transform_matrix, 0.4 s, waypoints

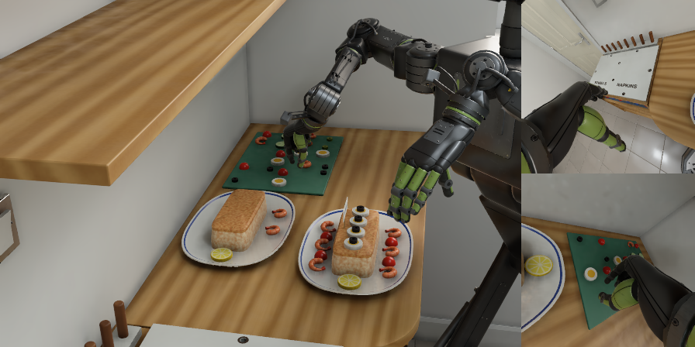R 224 -494 85, -1 0 -100, 1 -100 0, 10, tips 15 29 125, 16 65 126, 6 44 74, -10 41 66, -21 39 59. L 430 178 317, 0 0 -100, -100 0 0, 96, tips 15 12 123, 21 -106 124, 4 -106 125, -13 -107 122, -28 -104 102. Base. Camera 1171 915 858, -46 -78 -43, -85 52 -4
right matrix: 1.000 0.014 -0.008 0.224 0.014 -1.000 -0.002 -0.494 -0.008 0.002 -1.000 0.085; gripper: 0.010; thumb: 0.015 0.029 0.125; index: 0.016 0.065 0.126; middle: 0.006 0.044 0.074; ring: -0.010 0.041 0.066; little: -0.021 0.039 0.059
left matrix: 0.001 -1.000 -0.001 0.430 -1.000 -0.001 -0.001 0.178 0.001 0.001 -1.000 0.317; gripper: 0.096; thumb: 0.015 0.012 0.123; index: 0.021 -0.106 0.124; middle: 0.004 -0.106 0.125; ring: -0.013 -0.107 0.122; little: -0.028 -0.104 0.102
base: 0.000 0.000 0.000

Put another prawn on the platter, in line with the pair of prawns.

right matrix: 0.999 0.039 -0.011 0.140 0.039 -0.999 -0.005 -0.573 -0.011 0.004 -1.000 0.054; middle: 0.006 0.044 0.075; little: -0.022 0.040 0.059
left matrix: 0.001 -1.000 0.000 0.429 -1.000 -0.001 0.000 0.178 0.000 0.000 -1.000 0.317
